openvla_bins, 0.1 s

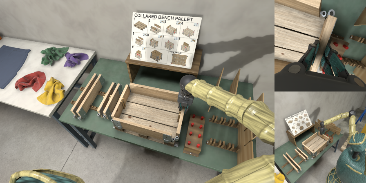R 278 99 1002, 11 60 79, 94 21 -29, 18. Base. Camera 1062, -11 -60 -79

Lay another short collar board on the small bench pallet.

125 128 130 128 128 128 0 128 128 128
